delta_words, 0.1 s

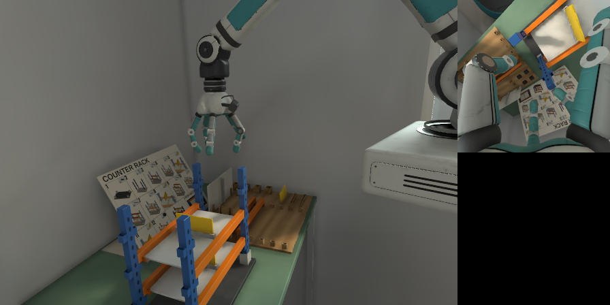R -43 195 782, -3 100 -2, -91 -2 41, 88, tips 0 -57 147, 113 -37 129, 29 40 147, -29 40 147, -109 -36 133. Base. Camera 1368, -1 26 96, 100 5 0

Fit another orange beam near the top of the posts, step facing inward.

R right 15 down 34 away 46 tipaway 0 close 19t500508500i500500499m493490500r507490500l496498496 B500500500
